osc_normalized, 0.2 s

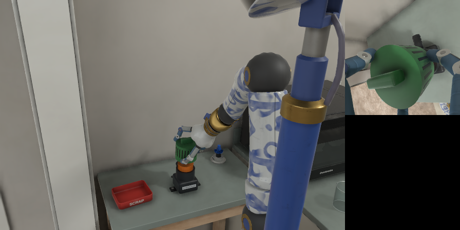R 503 -130 1024, 62 17 -77, -74 -21 -64, 83, tips 0 -53 146, 42 25 146, -41 24 146. Base. Camera -265 539 1622, 72 -56 -41, -62 -79 0

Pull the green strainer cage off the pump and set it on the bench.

[-0.033, -0.054, 0.053, 0.001, 0.000, -0.049, 0.03, 0.000, 0.000, 0.000, 0.000, 0.000, 0.000, 0.000, 0.000, 0.000, 0.000, 0.000, 0.000]
